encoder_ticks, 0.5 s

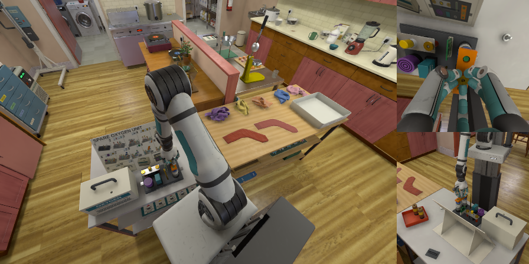R joints 2 39 123 -1 18 149, 475 -12 169, 0 -1 -100, -86 -51 1, 19, tips 0 -17 146, 16 -5 146, 10 15 146, -11 15 146, -17 -5 146. Torso joints 896. Base. Camera 2 140 1018, 50 -40 -77, -62 -79 0
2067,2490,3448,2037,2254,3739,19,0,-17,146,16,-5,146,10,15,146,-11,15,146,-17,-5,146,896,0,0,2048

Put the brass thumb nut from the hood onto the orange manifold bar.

2070,2482,3452,2051,2257,3953,4,0,0,137,-3,2,134,-2,-5,133,0,-4,133,5,4,132,897,0,0,2048
